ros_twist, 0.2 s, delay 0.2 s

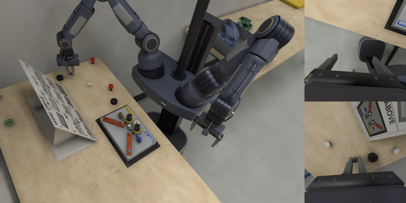R 394 -462 913, 0 -1 -100, 80 -60 1, 15. L 240 329 995, 0 0 -100, 0 -100 0, 110. Base. Camera 834 376 1791, -55 -33 -77, -65 75 15

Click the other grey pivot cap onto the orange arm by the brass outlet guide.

right_twist: {linear: {x: 0.042, y: 0.264, z: 0.040}, angular: {x: -0.01, y: 0.00, z: -0.04}}
right_gripper: {position: 0.000}
left_twist: {linear: {x: 0.001, y: 0.002, z: -0.001}, angular: {x: 0.00, y: 0.00, z: 0.00}}
left_gripper: {position: 0.110}
cmd_vel: {linear: {x: 0.000, y: 0.000}, angular: {z: 0.00}}
